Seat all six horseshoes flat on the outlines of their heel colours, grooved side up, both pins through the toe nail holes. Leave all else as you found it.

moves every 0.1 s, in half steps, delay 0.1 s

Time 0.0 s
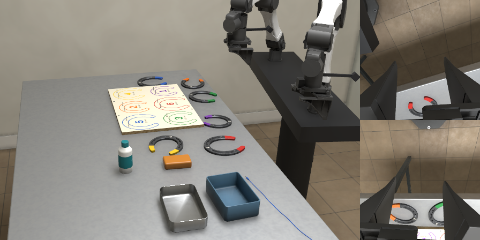C526 R571662729500600500510500400075 L611663602501600499510499400075

hold
R480506506500492503500
R452516511500482508461 L500500500
R418524520497468514500
R390530525496458518500
R374534529493452521500
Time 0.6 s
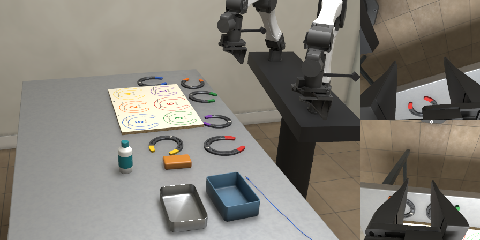C526 R561665732494600498524499403036 L611663602501600499510499400075

R371536529490450521500
R371536529489448520500
R371538532490448518500
R373542534489450517500
R373542531486450517500
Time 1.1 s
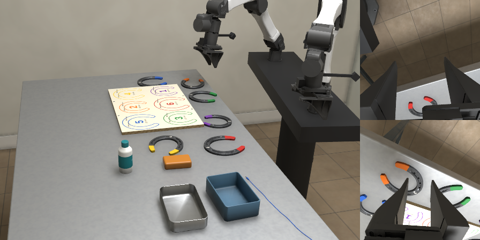C526 R531673738481597484561499421036 L611663602501600499510499400075

R383540529484454516500
R394536527487458513500
R418532522489470508500
R439528515493480504500
R465520510
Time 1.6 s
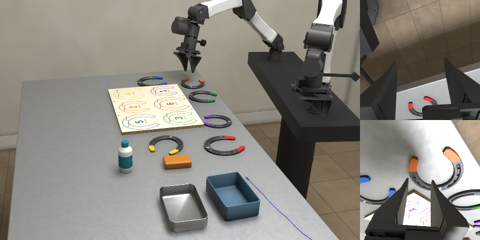C526 R507681744479592468583499444036 L611663602501600499510499400075

R482512504499496501500
hold
hold
R500508503
R500522500
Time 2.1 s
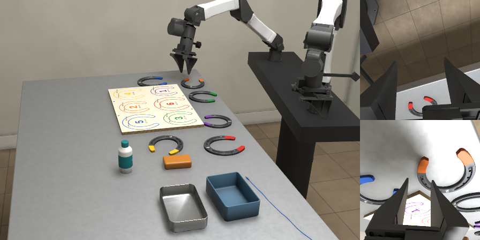C526 R504682745479592466585500447036 L611663602501600499510499400075

R500536494
R499542496
R499542496
R500534497
R501528499
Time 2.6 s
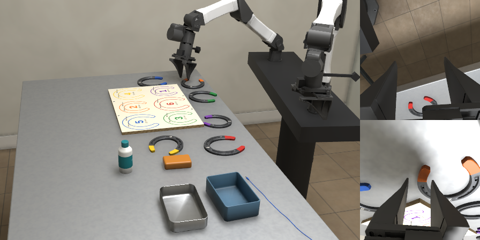C526 R504689744479592466585500447036 L611663602501600499510499400075

hold
hold
R504510499501500499464
hold
R501510501500500500500
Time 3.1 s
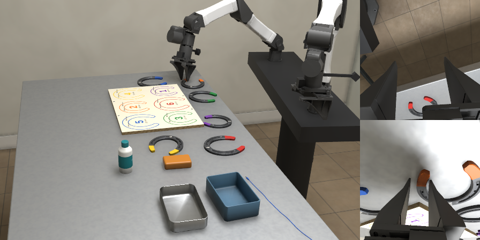C526 R504691744479592466585500447019 L611663602501600499510499400075

hold
hold
hold
R500484500500500500500
R501458496496504501500
R504444487494522503500
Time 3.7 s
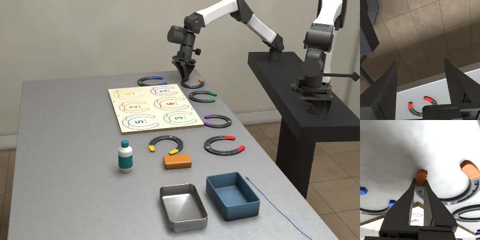C526 R504690744479592466585499447015 L611663602501600499510499400075

R501442479492542503500
R506452469490550504500
R510468465489548506500
R510484468490534507500
R506494472490518507500
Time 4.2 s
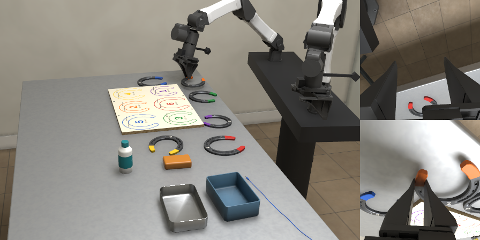C526 R508687741471592473563497423015 L611663602501600499510499400075

R500500480491506506500
R496502487493502504500
R496496493496502504500
R501500493499500501521
R500500497
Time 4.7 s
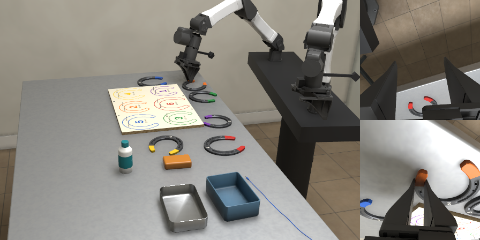C526 R509691739470592474559497420016 L611663602501600499510499400075

R499500499
hold
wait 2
R507476513501504501500 L482502530500498506500
R518452533500508500500 L462506561500496511461
R538442567500516500500 L439510595497492517500
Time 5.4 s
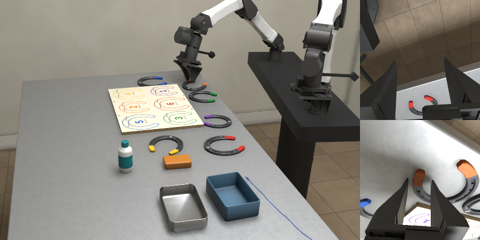C526 R511689740471592474559496419036 L609663604499600499511499401075

R549448601499524501500 L428512609497490520500
R558458618500528503500 L422518620496490521500
R560466620499530504500 L425522626499490521500
R565472619500530503500 L426522627499490521500
R569476620499530501500 L427518623499490521500
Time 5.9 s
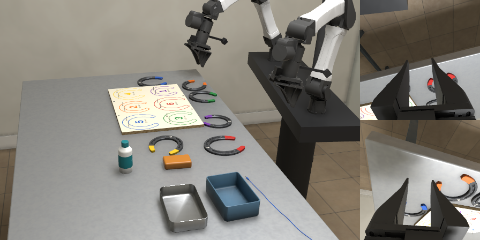C526 R522678764465592480542496409036 L591667630482598495517498402036

R569476620499530501500 L426518621496490521500
R570476622500530503500 L423518624496488521500
R566474618500528503500 L423516621496488521500
R565476611500528503500 L422514617494488520500
R558478598500524500500 L423516619494488520500
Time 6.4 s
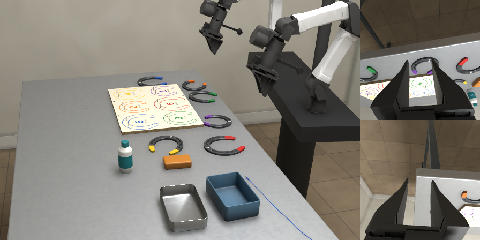C526 R538672793460591489520497402036 L572670658465593490525499403036

R549484575500518500500 L426518621494488520500
R531492545500510500500 L423518621493490521500
R517498520 L418516619491490523500
L415516619491490523500
L413516620493490521500
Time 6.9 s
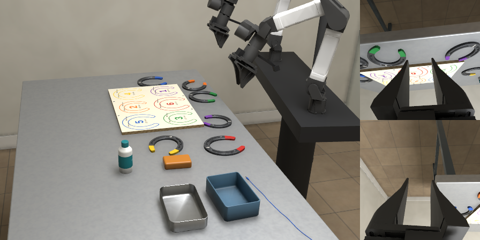C526 R545669806459591494509497400036 L554674685451585482533498406036

L418518621493490521500
L419520626493490521500
L423522624491490520500
L423524621491490520500
L425522620490490521500
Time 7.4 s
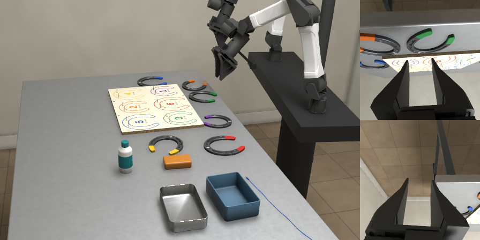C526 R545669806459591494509497400036 L535678713439575472541499409036

L426520616489492520500
L430520609489492517500
L440522593491494514500
L457526571494496508500
L473528549494496506500
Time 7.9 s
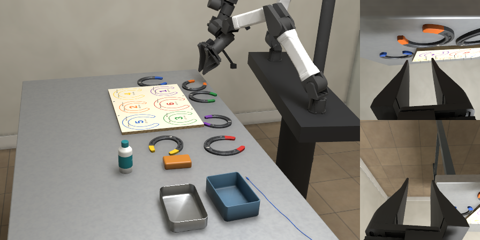C526 R545669806459591494509497400036 L518681738431562464547500412036

L486522528
hold
hold
hold
L486518497501500499500
L475536491503500497500
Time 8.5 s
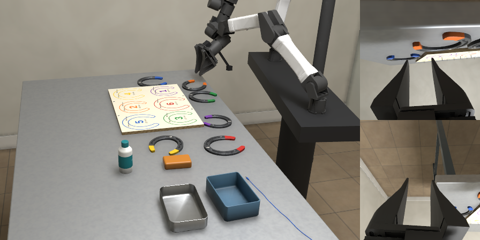C526 R545669806459591494509497400036 L515684743431561461548499412036

L475544494504500496500
L479540493
L487534493
L493526496501500499464
hold
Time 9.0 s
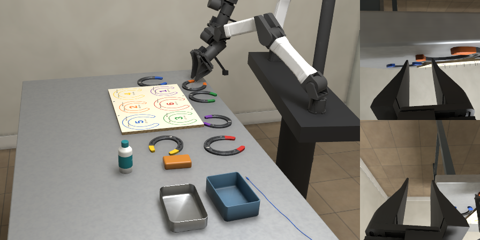C526 R545669806459591494509497400036 L511692741432563463548500412036

hold
L501512499
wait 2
L503480494499500501500
L504448487499500504500
L490418462499506507500
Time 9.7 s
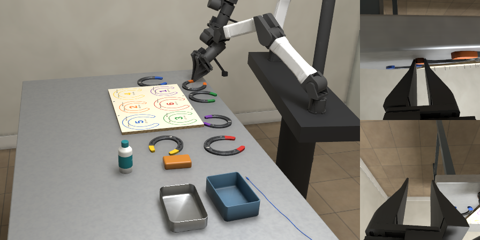C526 R545669806459591494509497400036 L511692741432563463548501412013

L472394446501514510500
L438398423503524514500
L410422409503530517500
L399446398501536516500
L400458394499536513500
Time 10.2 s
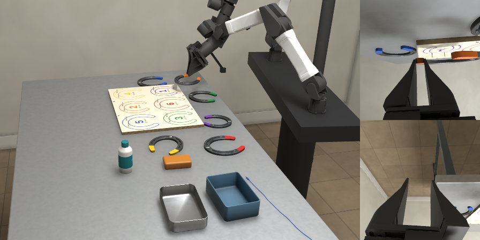C526 R545669806459591494509497400036 L502681726426563477532503405013

L401462395499536513500
L401460398500536514500
L399452398501538516500
L396446398503536517500
L396448401503534517500
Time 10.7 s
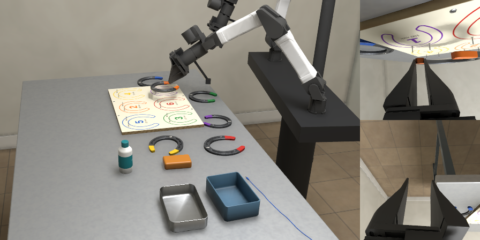C526 R545669806459591494509497400036 L483681702423563501502503400013

L397452405503534517500
L413454418501528518500
L425456433501522518500
L437454445500516517500
L445454462500514517500
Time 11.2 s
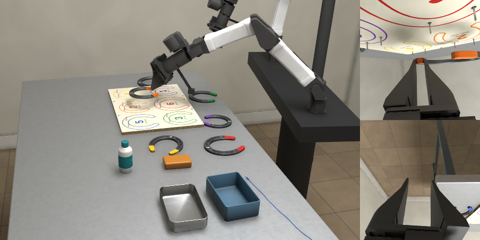C526 R545669806459591494509497400036 L468681684425563520479507402013

L451452470500510520500
L453452476499508521500
L455454483499508521500
L459458484
L460458483
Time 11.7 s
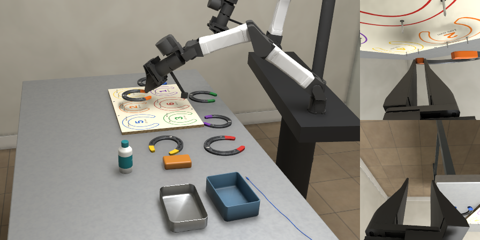C526 R545669806459591494509497400036 L463682678427563526472507404013

L462462481
hold
hold
hold
L475460497499504518500
hold
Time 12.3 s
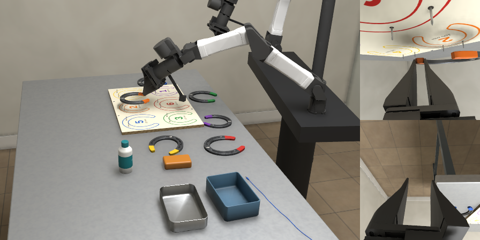C526 R545669806459591494509497400036 L461683676426562526472507404013

hold
L477468500497504517500
L477480500
L477482497499504516500
L475476497
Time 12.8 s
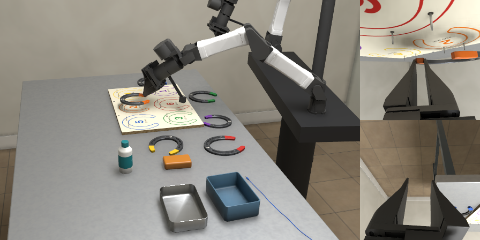C526 R545669806459591494509497400036 L462684676427562527470507405013

L473470499
L472466497
L472466497
L472472497
L475476497
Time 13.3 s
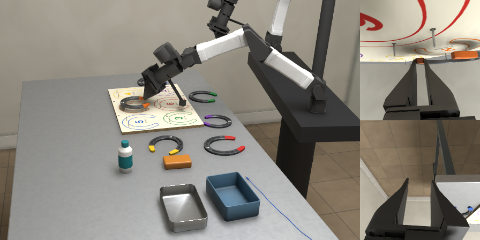C526 R545669806459591494509497400036 L462687676427562528470507405013

L476480496
hold
hold
hold
hold
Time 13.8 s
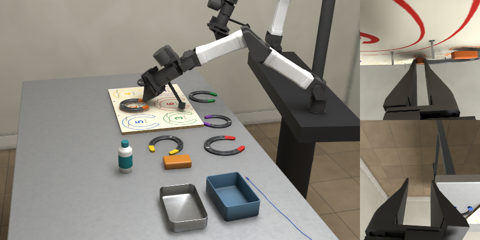C526 R545669806459591494509497400036 L461690676426562528470507405013

L475470497
L475476497500502514500
L483490497501502507500
L492498497500502503520
L494502497499500501500
hold
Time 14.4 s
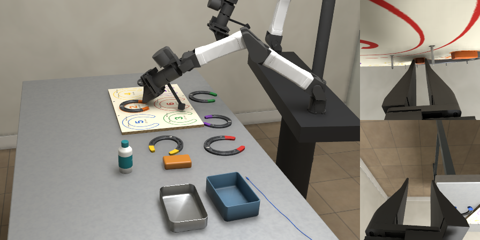C526 R545669806459591494509497400036 L461691676427562529469508405027

hold
L499508496
hold
L500510497500500500500
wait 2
R476502482499502501500 L508488497
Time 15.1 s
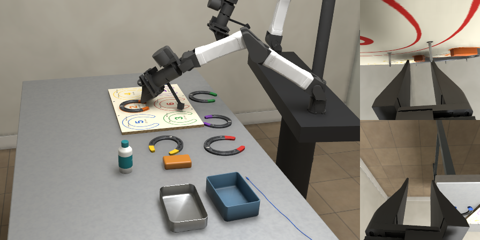C526 R545669806459591494509497400036 L460690676426561529469508405033

R448504459497506506503 L517466497
R414510439499508510500 L525460497
R398514423499508513500 L525462497499498499500
R389514416497510514500 L531472497499498496500
R387514412497510514500 L537476492497496494500
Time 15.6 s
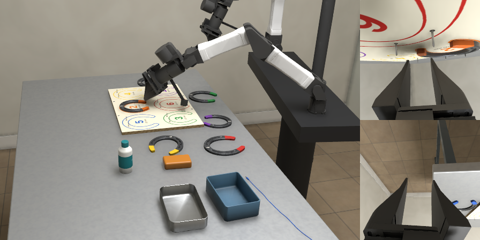C526 R532671796454589495505496400039 L464686676427562529469508405033

R387512412499510513500 L552480496497496492500
R389516411500510511500 L565480492497494489500
R391518413500510511500 L589484493497492483500
R391522416500510511500 L609482493494490480500
R393522418501510513500 L629482493493490476500
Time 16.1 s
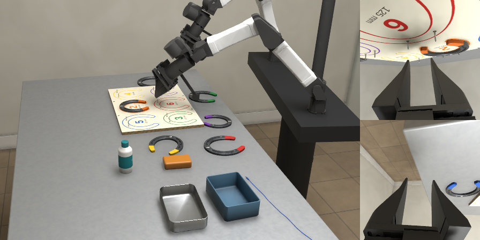C526 R506674776444583498497495400039 L476681674430567525474508404033

R396524418501508513500 L637476493493490476500
R404524423501508510500 L643476493494490475500
R413524432500508508500 L644476492494488475500
R434524447501506504500 L643478493494488475500
R455526460503504503500 L643480496494488475500
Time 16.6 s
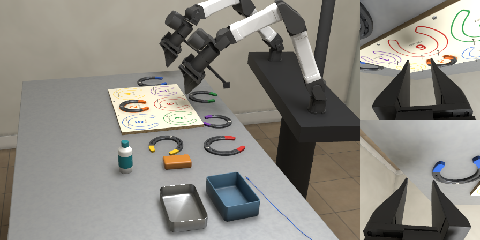C526 R481677757435576501490493401039 L507677673443580516483507402033

R473530473 L643486496496490473500
R482530479 L644488495496490473500
R490522487 L640488493496490473500
L632488493496490476500
R503508500 L613486495496492479500
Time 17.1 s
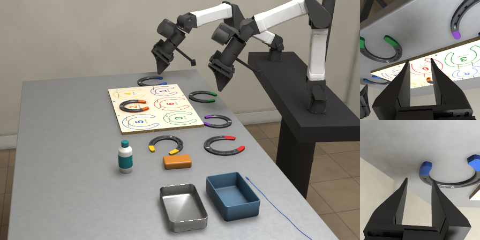C526 R473682750433574503489493401039 L539673671458591508492506400033

L593486497497494483500
L558490499499496490500
hold
hold
hold
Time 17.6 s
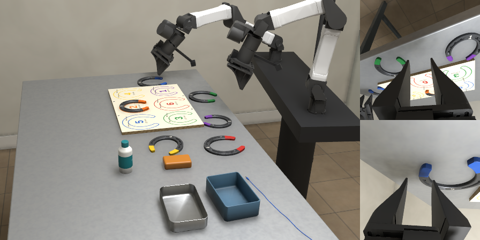C526 R474684751435576504489495401039 L557670671468595505497504400033

R487500493497502506500
R482514493
R482520490497500506500
R487524490499500504500
R493524493
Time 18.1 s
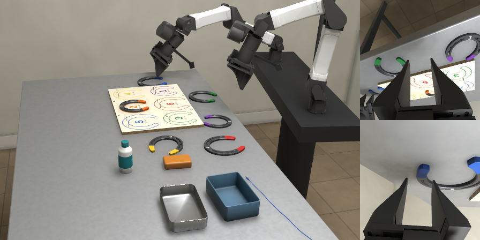C526 R472686751433574503488494401039 L557670671468595505497505400033

R499524501
R503522503
hold
R500506503500500500461
hold
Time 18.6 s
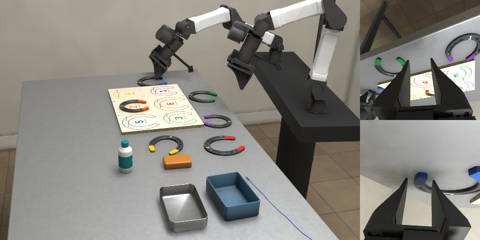C526 R471689750432573503488493401039 L557670671468595505497505400033

hold
hold
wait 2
R499470499496500504500
R497436497493500510500
R504412490490496516500
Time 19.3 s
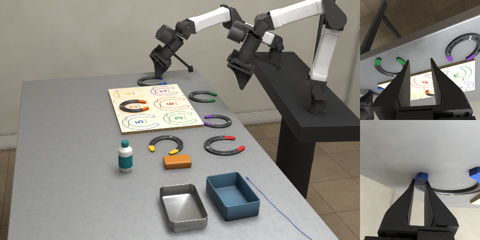C526 R471689751432573503488493401017 L557670671468595505497505400033

R511392486490492521500
R528388477487482527500
R548394466486470528500
R578412456484458527500
R598430454486452525500
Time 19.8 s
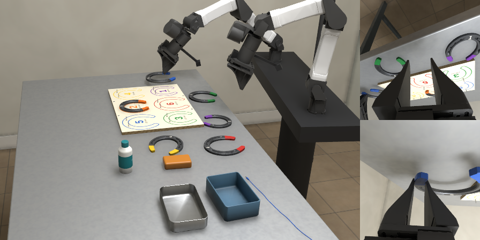C526 R483684751433574496499495400017 L557670671468595505497505400033

R602454458489454523500
R591476466490462518500
R557492475491476514500
R526500480490488513500
R499494484
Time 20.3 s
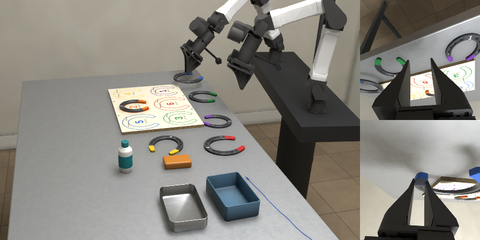C526 R508683746435571473532494405017 L557670671468595505497505400033

R486486486489500514500
R483476483490500513500
R490488493494500506521
R493490493496500504500
hold
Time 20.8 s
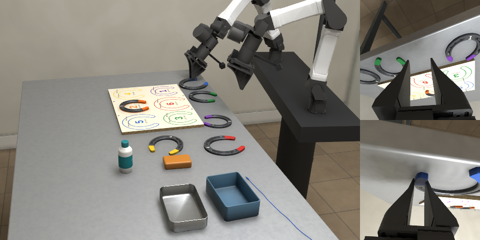C526 R511689747436572473533494406022 L557670671468595505497505400033

hold
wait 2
R503468506499502501500 L489506531499494504500
R513448521500504497537 L470510564499490510505
R534442551501506493500 L450518595499488516500
R546450581503510489500 L440524607497484520500
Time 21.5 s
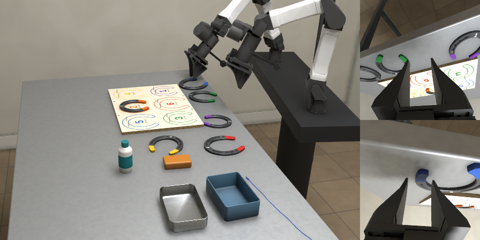C526 R513686748437573474533495406047 L554671676465594504499504400038

R560462606506514486500 L429524616497482523500
R565472613506514483500 L426520621496484524500
R569478615506514483500 L426518624496484524500
R569480612504512482500 L432520624496484524500
R570476611504512482500 L435522624494482523500
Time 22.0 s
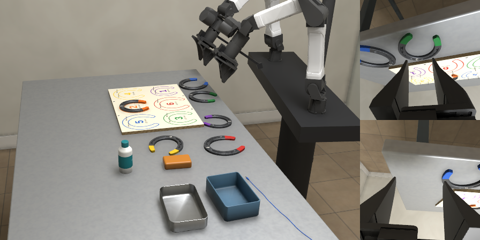C526 R525676771443580483523495403075 L539676702449586496512502401038

R569472609504512482500 L435524627494482523500
R565474605503512483500 L433524626494484523500
R562478599503512483500 L436524623493484521500
R553482585503510486500 L442524614493486518500
R544484564503506489500 L452528599493488516500
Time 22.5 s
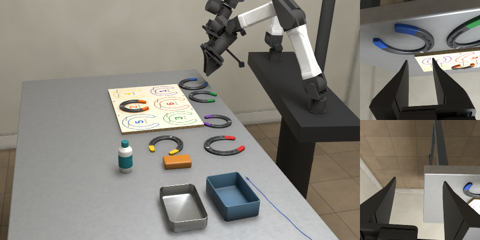C526 R540670797453588491512496401075 L522680731435575485525502403038

R527490538501504493500 L464530575494490511500
L477530551
R507500504 L490522527
L497512511
hold
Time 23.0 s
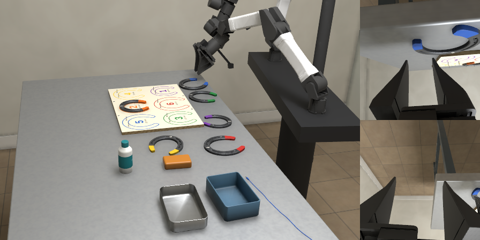C526 R545668805458590494509498400075 L514685747431569478531501405038

hold
L489520500
L479536499499498501500
L479542501
L480538497
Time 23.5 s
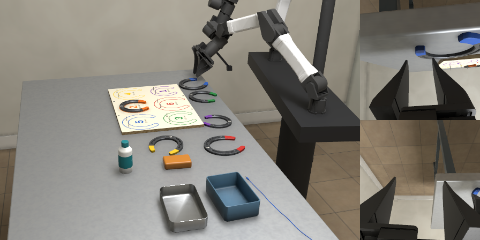C526 R545668805457590494509498400075 L512689747431569477532501405038

L486526497
L492518497501500501462
L497512500
hold
hold
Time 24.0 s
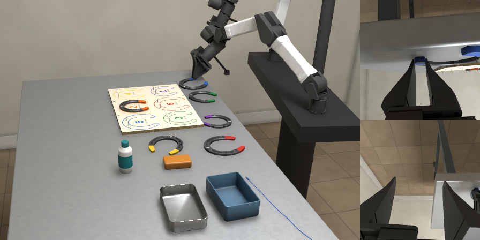C526 R545668805457590494509498400075 L510693747430568478532502405017

hold
L500512497
hold
hold
L500476494499498501500
L499440484499498504500
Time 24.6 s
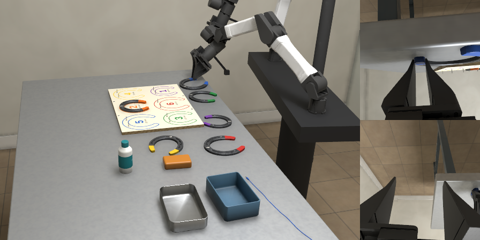C526 R545668805457590494509498400075 L510693747430568478532502405017

L486412455500502508500
L473392431501510513500
L449404395503514514500
R503500500 L449444401501514510500
L472484438
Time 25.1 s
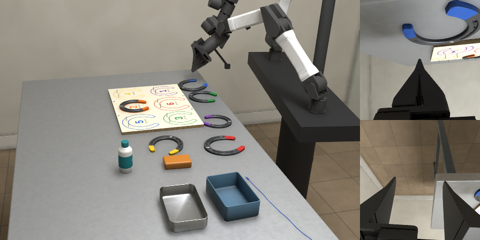C526 R545668805457590494509498400075 L507679736426565482527503404000

hold
hold
hold
R500500500500500500500 L500500500500500500500
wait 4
L511514523499494499500
L521530547499486496538
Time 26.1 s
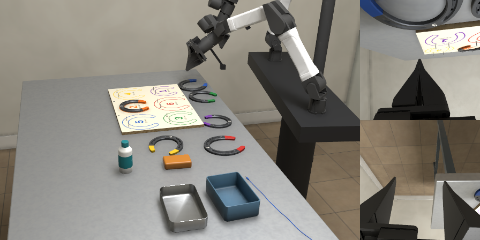C526 R545668805457590494509498400075 L503676728424563483524503403000

L528540568497480494500
L531544571499478493500
L528538557497480494500
L523530540499486496500
L515518524499492499500
